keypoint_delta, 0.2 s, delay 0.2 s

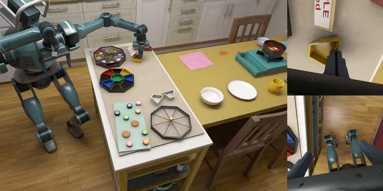R -393 684 872, 0 100 0, -78 0 -62, 110. L 24 895 1323, 0 100 0, 97 0 23, 3. Base. Camera 937, 4 70 72, 100 -5 0

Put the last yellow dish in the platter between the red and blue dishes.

R500500500 L500497500496500499504500501 B500500500
